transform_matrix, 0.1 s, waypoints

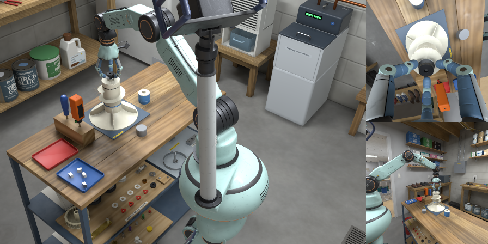R 566 -252 1027, 0 0 -100, -44 90 0, 42, tips 0 -29 146, 25 14 146, -25 14 147. Base. Camera -331 1098 2045, 29 -72 -63, -92 -40 3
matrix: -0.900 -0.435 0.001 0.566 -0.435 0.900 -0.001 -0.252 0.000 -0.001 -1.000 1.027; gripper: 0.042; thumb: 0.000 -0.029 0.146; index: 0.025 0.014 0.146; middle: -0.025 0.014 0.147
base: 0.000 0.000 0.000

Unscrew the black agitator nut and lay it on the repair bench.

matrix: -0.983 -0.182 0.000 0.567 -0.182 0.983 -0.001 -0.253 0.000 -0.001 -1.000 1.027; gripper: 0.041; middle: -0.024 0.014 0.146
